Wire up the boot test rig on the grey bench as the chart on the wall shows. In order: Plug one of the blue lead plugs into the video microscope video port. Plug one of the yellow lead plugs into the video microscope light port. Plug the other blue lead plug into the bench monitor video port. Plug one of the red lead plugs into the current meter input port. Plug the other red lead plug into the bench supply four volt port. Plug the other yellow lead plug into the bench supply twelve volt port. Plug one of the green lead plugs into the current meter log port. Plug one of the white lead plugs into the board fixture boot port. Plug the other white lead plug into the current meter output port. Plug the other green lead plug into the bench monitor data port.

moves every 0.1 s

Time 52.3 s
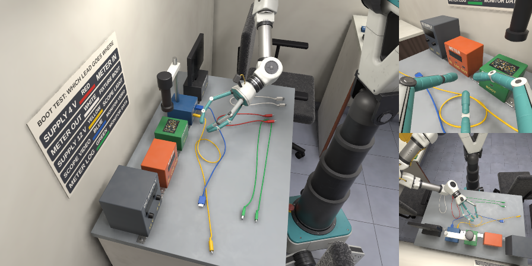C544 R503673438426543447471550581032t500477699i519512699m481511699e563595551

R492498467507475505500e484488494
R491498467508475504500
R491498467509476503500
R491498466510476502500
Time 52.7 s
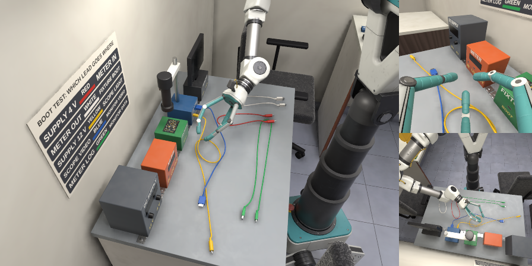C544 R501673427440544433447542574032t500477699i519512699m481511699e557592548

R492498466510476502500
R492498465511477502500
R492500465512477503500
R493500463513478503500
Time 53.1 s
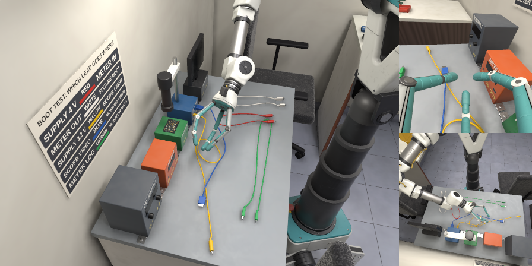C544 R499674416458551425429532562032t500477699i519512699m481511699e549588542

R493501461513478504500
R494502460513478504500
R495505459514479504500
R496507458515479505500
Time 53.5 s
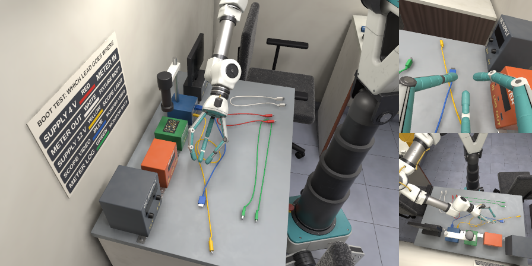C544 R498676404474560425414521547032t500477699i519512699m481511699e537583530

R497510456515480506500
R498516454516481507500
R499521455516483508500
R500526466514486508500
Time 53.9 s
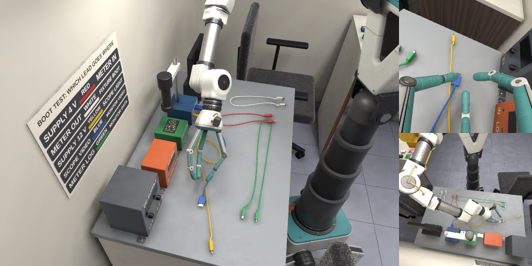C544 R497681390485571431405508530032t500477699i519512699m481511699e524576510

R500529479511490506500
R501523492507494504500
hold
hold
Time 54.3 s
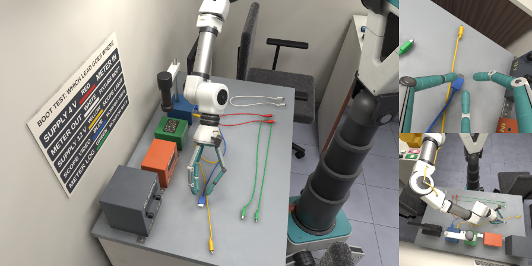C544 R497689386487576437402501521032t500477699i519512699m481511699e520576498

hold
hold
Rt500485500i490494500m512493500
Ri486492499m513492499
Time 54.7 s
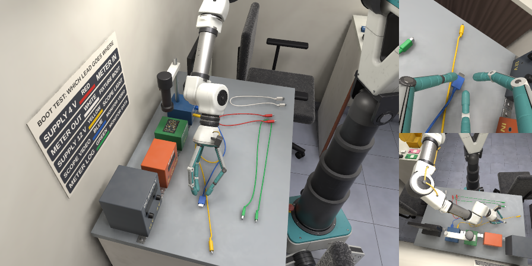C544 R497690386487576437402500521032t500473700i517510700m483510699e520576497

Ri486491498m514491498
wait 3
Rm502500500
hold
hold
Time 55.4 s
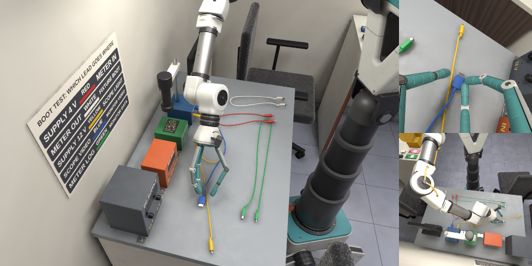C544 R497690386487576437402500521020t500462699i506502698m495502698e520575497

R499503501500503500500
R498508502500505500500
R499513501500508500500
R499514501501510500500
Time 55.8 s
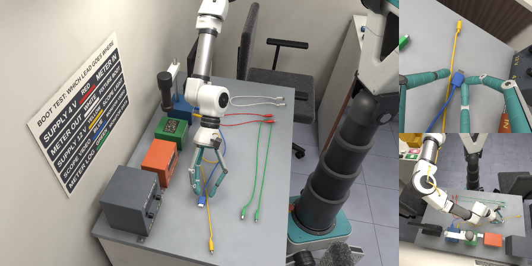C544 R496693386483576438404501526020t500462699i506502698m495502698e519574495

R499514501501509501500e493485468
R499513501501507501500e498499486
R497511502e502512503
R495507503e503515510
